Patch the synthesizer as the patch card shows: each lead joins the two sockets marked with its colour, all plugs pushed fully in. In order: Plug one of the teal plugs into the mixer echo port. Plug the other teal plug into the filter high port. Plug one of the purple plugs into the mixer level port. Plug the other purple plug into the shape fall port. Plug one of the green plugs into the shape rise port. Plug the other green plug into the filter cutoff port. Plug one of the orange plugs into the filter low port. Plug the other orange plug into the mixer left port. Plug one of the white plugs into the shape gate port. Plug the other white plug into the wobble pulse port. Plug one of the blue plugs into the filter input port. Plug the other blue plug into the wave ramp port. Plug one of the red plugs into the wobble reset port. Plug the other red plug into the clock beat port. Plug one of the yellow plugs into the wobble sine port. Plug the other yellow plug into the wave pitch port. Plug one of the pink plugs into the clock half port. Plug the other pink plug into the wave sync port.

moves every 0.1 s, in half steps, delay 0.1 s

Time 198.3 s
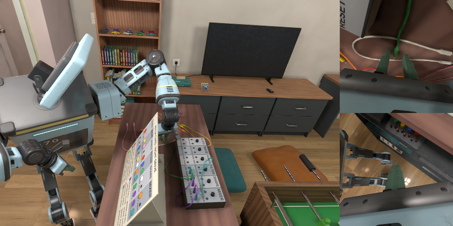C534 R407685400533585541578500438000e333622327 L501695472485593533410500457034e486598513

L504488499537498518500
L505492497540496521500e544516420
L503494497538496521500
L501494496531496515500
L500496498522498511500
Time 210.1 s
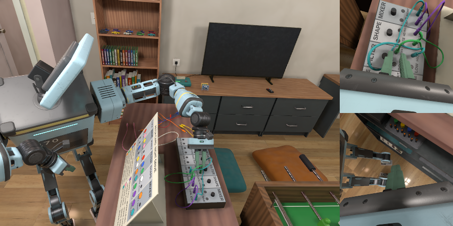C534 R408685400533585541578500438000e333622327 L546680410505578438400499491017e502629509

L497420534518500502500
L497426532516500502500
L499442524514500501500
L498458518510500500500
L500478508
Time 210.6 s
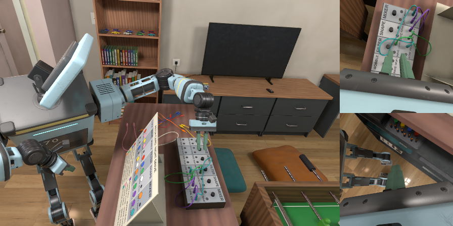C534 R407685400533585541578500438000e333622327 L545661418503586450400499492017e500621509

L502494502502500500500
hold
hold
L495488515502496498500
L489474532506492499500
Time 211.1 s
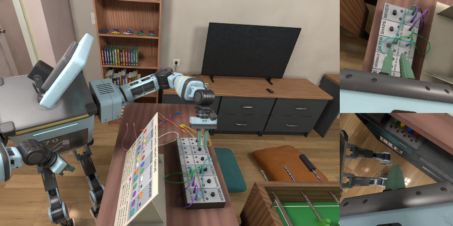C534 R408685400533585541578500438000e333622327 L545659419504587451400499491017e500619509

L480462551512490501500
L473454566516484502500
L464454578520476504500
L459460585523470505500e487516532
L453470590525464508500e487518530
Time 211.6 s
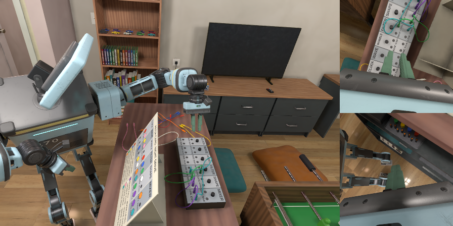C534 R407685400533585541578500438000e333622327 L538648436509593464403500475017e497623517

L449480591528458510500e488516526
L445488590529454515500e477490530
L443490590529454517500e452444543
L439490589526454520500e425410551
L438492587524452522500e411396542
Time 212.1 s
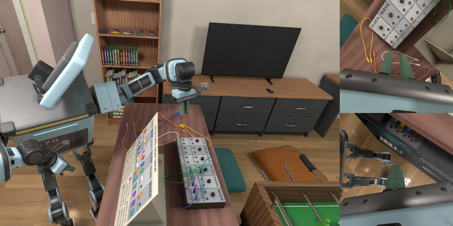C534 R408685400533585541578500438000e333622327 L522643462504600495423500436017e485616529

L441498579521452523500e408398527
L443502571517452524500e413410513
L445506564515452524500e430440511
L448510560513452525500e450470513
L449516554511452525500e465496521
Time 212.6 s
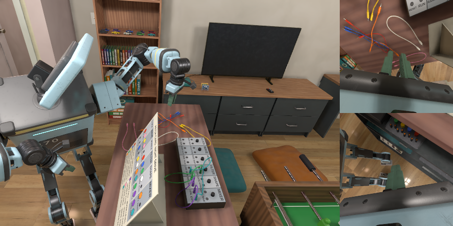C534 R407685400533585541578500438000e333622327 L506643482481598508461500408017e464596534

L450520550508452526500e466506523
L451520546505452526500
L451518544503452525500
L454516539501456525500e460504522
L462516534499460522500e471524530
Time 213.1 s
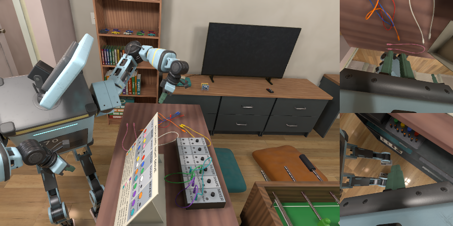C534 R407685400533585541578500438000e333622327 L494648494458591499502500400017e455597539

L472512526498470516500e476524525
L480508518499480512500e478510516
L488504508501490506500
hold
L500500500500500500500
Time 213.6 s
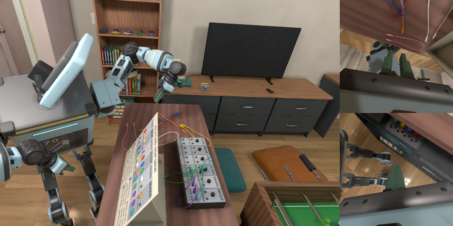C534 R407685400533585541578500438000e333622327 L488651499449585488523500403017e449600545

hold
L503500503500500500523
L517506508500504500500
L536510514498508502500
L559516521498512502500
L575522529500516502500
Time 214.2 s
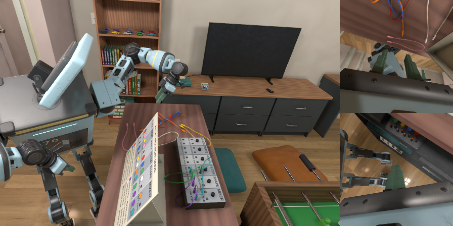C534 R407685400533585541578500438000e333622327 L492652500448585489520500402040e452602544

L585524533501518504500e574514471
L589524534501518504500e572496454
L583524533502516502500e565488447
L574520529500514502500e559492448
L558516523500512500500e547496455
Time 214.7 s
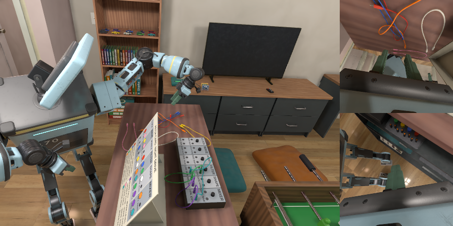C534 R408685400533585541578500438000e333622327 L514658509444583497505500400040e471604535

L541512517500510500500e535496465
L523506509
hold
L500500500
hold
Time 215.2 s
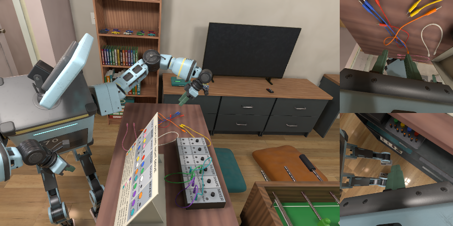C534 R408685400533585541578500438000e333622327 L523661513443582500498499400040e479603528

L500500498500498500506
L501502496502490500500
L500506492502478502500
L499510485501464504500
L500514482499454506500
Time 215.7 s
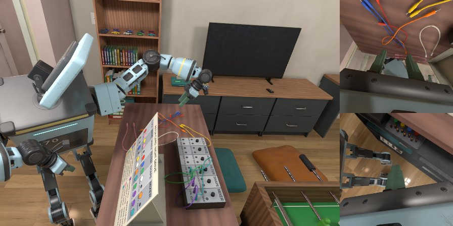C534 R407685400533585541578500438000e333622327 L523661512443582496507500400046e479603528

L502516480497448505500
L502516480497446505500
L503514478497444505500
L505514479497442503500e477508528
L506516481497444503500e468526544
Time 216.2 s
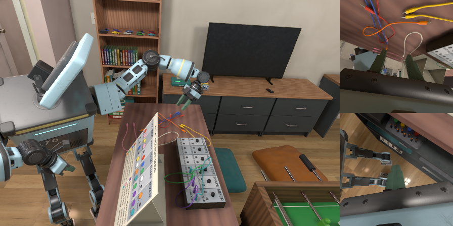C534 R407685400533585541578500438000e333622327 L524666506449578464558500418046e476605532

L506516481495444505500e462536551
L506516481495444505500e458538552
L506516481495444503500e451540553
L508516481493444503500e448542550
L510516484493444503500e445544545
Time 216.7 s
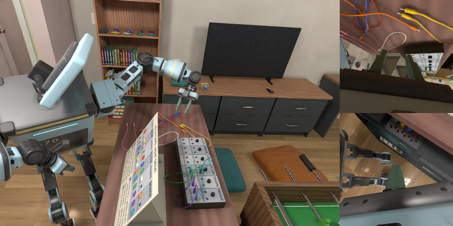C534 R407685400533585541578500438000e333622327 L526670501473575439591500460046e464616546

L510518484494444501500e441546542
L510516484494444501500e440550540
L511516486494442501500e439550536
L511516488494442499500e438546529
L511516488494444499500e445520518
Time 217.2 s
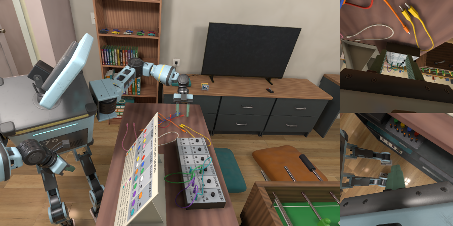C534 R407685400533585541578500438000e333622327 L529674497505571430600500507046e451627555

L513516489494444499500
L512518490494444499500
L510522492495444497500
L510538494495448495500
L509550496497458495500
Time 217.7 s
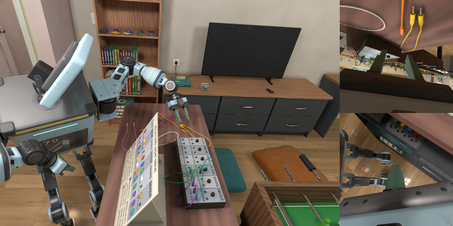C534 R407685400533585541578500438000e333622327 L531679494543567439582500557046e439622557

L507552497498474498500
L504546499
L502526500
L500508502
L500500502500500500500
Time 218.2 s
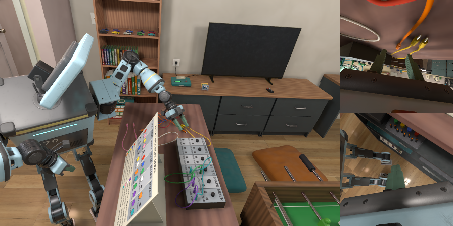C534 R408685400533585541578500438000e333622327 L533691493556565448568499573046e444615554

hold
hold
hold
L500502498500500500472
L500506498
L502510498498500500500
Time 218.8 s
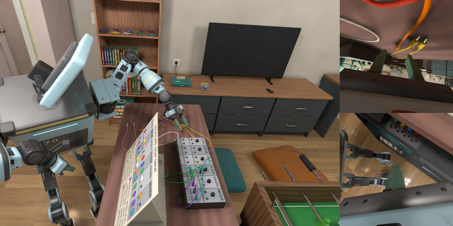C534 R407685400533585541578500438000e333622327 L533691493556565448568499573033e444616554

L502512500
L502512502
L500510500
L500510498
L500510500
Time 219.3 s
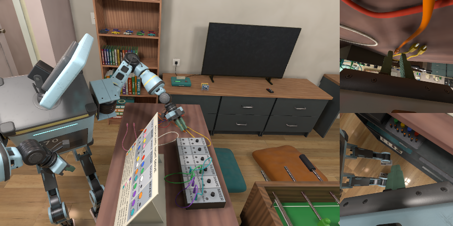C534 R407685400533585541578500438000e333622327 L533694493556564448568500573018e445618554

L500510500
L500510500
L500510500
L500500500
hold
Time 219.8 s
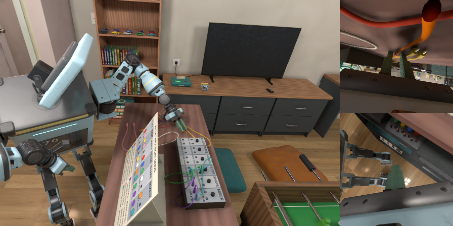C534 R407685400533585541578500438000e333622327 L533696493557563448568499573018e445619555

hold
hold
hold
hold
L500500500500500500482
hold
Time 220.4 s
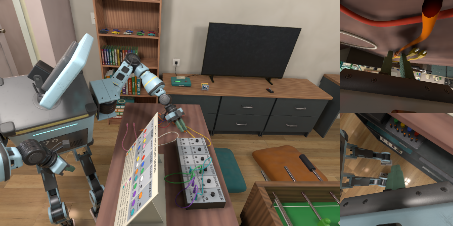C534 R407685400533585541578500438000e333622327 L533696493556564448568500573018e445619554

hold
hold
hold
hold
L495486505507506508500
L491470512513514513500
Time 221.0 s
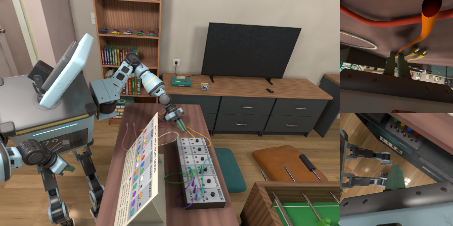C534 R408685400533585541578500438000e333622327 L533695493554566448570500572008e445617554

L485454523520522519500
L480440534524524522500
L474434543524524520500
L473436549523522517500
L471438555521518515500e475490501
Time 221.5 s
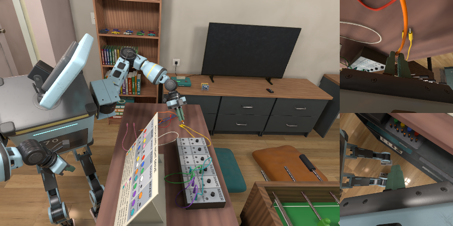C534 R408685400533585541578500438000e333622327 L528681502533583454582500557008e441610552

L470442559518516512500e470538522
L470444563516514512500e475566529
L469446565516512510500e487558522
L472444563516510510500e493534513
L476440560516510510500e497514505
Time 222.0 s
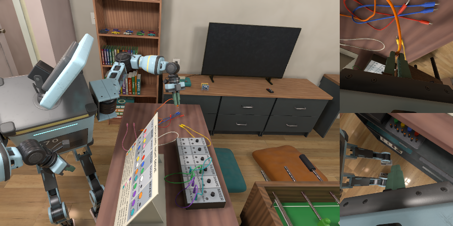C534 R408685400533585541578500438000e333622327 L520664519518592465589500546009e435618556

L483438558515508507500e512514503
L489434557515506507500e522518503
L496432554513504507500e526496495
L501430551513504505500e523468487
L504426546511502505500e525456481
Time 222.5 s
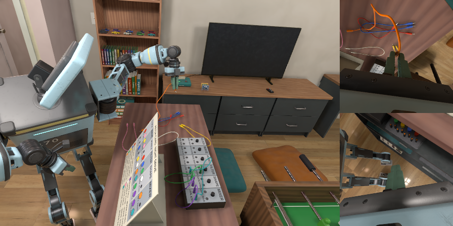C534 R408685400533585541578500438000e333622327 L516644536509597478592500540009e439619556

L506424544511500505500e526448477
L508426547511500505500e525440471
L510428547509500504500e528442467
L509432541509500504500
L506440536510500502500
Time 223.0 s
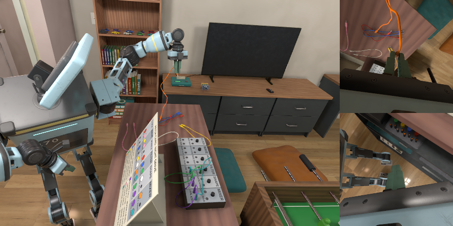C534 R407685400533585541578500438000e333622327 L518625547505599486592501540009e445606549

L504452530508500502500
L503466521
L504484511502500500500e510482484
hold
hold
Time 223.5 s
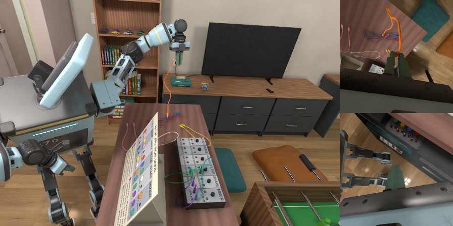C534 R408686400533585541578500438000e333622327 L519615553504599491592500540009e451598543

hold
L500500500
L500498500502502500500
L500494500507508504500
L502490502515516505500
